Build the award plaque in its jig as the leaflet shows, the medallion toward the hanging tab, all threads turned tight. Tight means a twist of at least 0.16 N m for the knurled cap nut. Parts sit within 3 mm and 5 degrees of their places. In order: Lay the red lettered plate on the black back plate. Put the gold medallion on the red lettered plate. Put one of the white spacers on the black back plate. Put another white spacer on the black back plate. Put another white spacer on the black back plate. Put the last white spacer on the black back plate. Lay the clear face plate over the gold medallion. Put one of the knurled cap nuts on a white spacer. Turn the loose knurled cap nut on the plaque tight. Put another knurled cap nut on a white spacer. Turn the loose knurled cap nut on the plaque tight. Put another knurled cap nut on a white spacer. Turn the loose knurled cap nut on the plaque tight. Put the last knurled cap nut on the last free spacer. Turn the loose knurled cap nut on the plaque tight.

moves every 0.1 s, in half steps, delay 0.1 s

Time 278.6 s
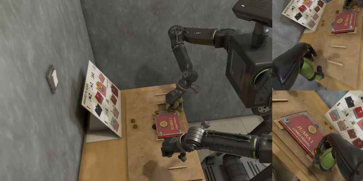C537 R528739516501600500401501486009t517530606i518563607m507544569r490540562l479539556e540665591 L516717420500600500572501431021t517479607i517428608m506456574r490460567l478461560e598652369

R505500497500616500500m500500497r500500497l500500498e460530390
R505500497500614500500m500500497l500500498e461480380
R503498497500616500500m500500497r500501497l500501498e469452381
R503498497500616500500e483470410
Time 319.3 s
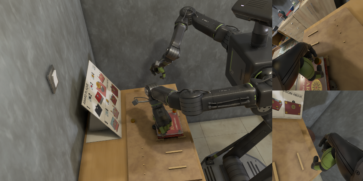C537 R510718571501600501432500573021t517522606i517572608m507543574r490541565l479539560e561643615 L504738476500600500465500594017t517476607i517432608m507457574r490460566l479461560e538666444

L503494499500448500500e500498521
L500492500500422500500
L500494500500402500500
L500496500500394500500
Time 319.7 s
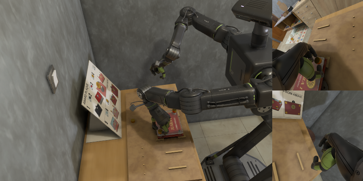C537 R510718571500600500432500573021t517522606i517572608m507543574r490541565l479539560e561643615 L504737477500600500420500560017t517476607i517432608m507457574r490460566l479461560e538668447

L499496497500394500500
L499498496500394500500
L501498496502394501500
L501498496502392501500
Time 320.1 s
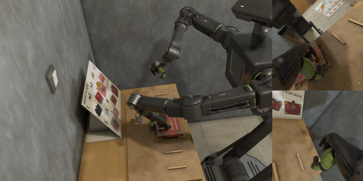C537 R510718571500600501432500573021t517522606i517572608m507543574r490541565l479539560e561643615 L503737476500600500401500483017t517476607i517432608m507457574r490460566l479461560e539672439

L501496496500392500500
L501498496500392500500
L501500496501394503500
L503502497501394503500
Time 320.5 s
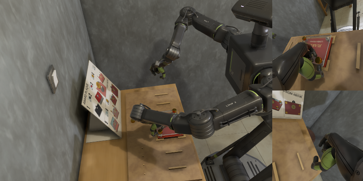C537 R510718571501600500432500573021t517522606i517572608m507543574r490541565l479539560e561643615 L503737476500600499445499417017t517476607i517431608m507457574r490460566l479461560e545673416

L505502497502402501500
L504500499502442501500
hold
hold
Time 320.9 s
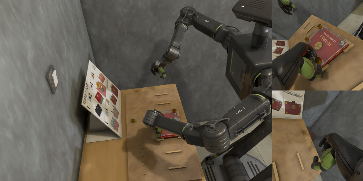C537 R510718570500600501432500573021t517522606i517572608m507543574r490541565l479539560e561643615 L503738475500600500488500401017t517476607i517431608m507457574r490460566l479461560e551672404

hold
Lt500494499i500505500
L503498497
L503500497500502500500i500505500
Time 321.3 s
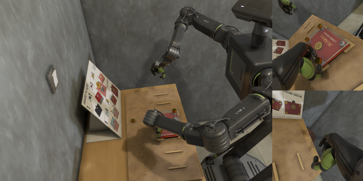C537 R510718571501600501432500573021t517522606i517572608m507543574r490541565l479539560e561643615 L503738476500600500488500401011t517472606i517435608m507457574r490460566l479461560e551672404

L505500497500504500500t500498500i500501500
L503498499500510500500t500500501
L503498499502528501500t500502500i500503499
L503500499502552501500t500499499i501506498m500500498r500499498l500500498
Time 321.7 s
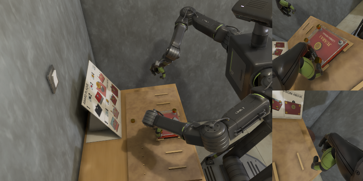C537 R510718571500600501432500573021t517522606i517572608m507543574r490541565l479539560e561643615 L503738475500600500477500403010t517471607i517435608m507457574r490460566l479461560e550673406

L502500501499582502500t500497498i501507497m500500497r500500497
L502500501497604501500m500500497r500500497l501500497
L503498499500612500500t500496499i501507498m500500497r500500497
L503498497500612500500t500497499i501506498m500500497r500500497l501500497
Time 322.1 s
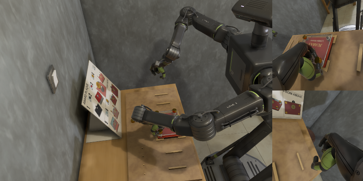C537 R510718571500600501432500573021t517522606i517572608m507543574r490541565l479539560e561643615 L503738476500600501419500442008t517470606i518436608m507457570r490460563l479461557e542674426

L503500497499614502500i501507498m500500497r500500497
L503500497499614502500t500497498i501507497m500500497r500500497l500500498
L503498497499616502500m500500497r500500497l500500498
L502498494497616501500m500500497l500500498
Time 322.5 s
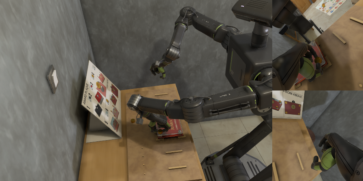C537 R510718571500600501432500573021t517522606i517572608m507543574r490541565l479539560e561643615 L504738477500600501403500523007t517469605i518436608m507457567r490460559l479461554e539672445

L502500494497614501500m500500497r500499498l500499498
L502500494499614502500m500499498
L500498494499614502500
L500500494499614502500t501497499m500499499r499499499l500499499e497458478
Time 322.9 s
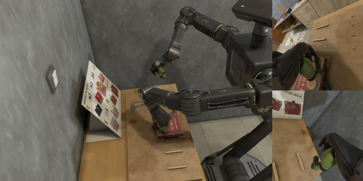C537 R510718571500600501432500573021t517522606i517572608m507543574r490541565l479539560e561643615 L505738476501600500455501589008t517469605i518436608m507456564r490459557l479460552e538666445

L500500494502614501500
L500498494502616501500
L498500493502614501500r500498499l500499499
L497500495502614501500e511470434
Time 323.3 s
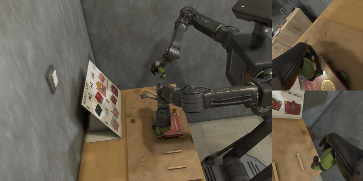C537 R510718571500600500432500573021t517522606i517572608m507543574r490541565l479539560e561643615 L505738476501600499538500592008t517470606i518437608m507455563r490458556l478459551e539656436

L497500495502614501500e517480421
L497500495502616501500
L499498497502616501500
L499500497503616499500
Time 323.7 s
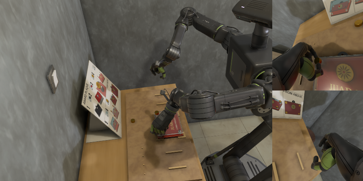C537 R510718571500600501432500573021t517522606i517572608m507543574r490541565l479539560e561644615 L504738475500600498595500530009t518470606i518438607m507455563r490457556l478458551e544651418

L498500499504614499500
L500498500504612499500e534468442
L500498500503604499500
L502500501503594499500
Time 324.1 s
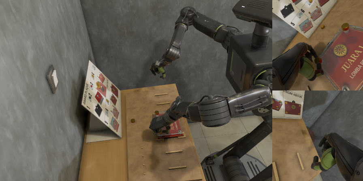C537 R510718570500600501432500573021t517522606i517572608m507543574r490541565l479539560e561643615 L503738475500600498587499451009t519470606i518438607m507455563r490457556l478458551e550643408

L502498501504560501500
hold
L504498499504504499500
hold
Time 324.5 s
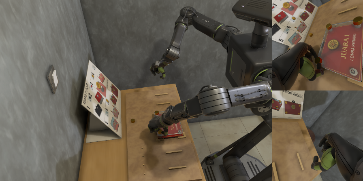C537 R510718571500600501432500573021t517522606i517572608m507543574r490541565l479539560e561643615 L503738475499600499571500429009t519470606i518438607m507455563r490457556l478458551e550638411

Lt498495497
Lt498496498i501505498
L504498499503498499500t499498499i500502499
L504498499503496499500t500501500i500499500
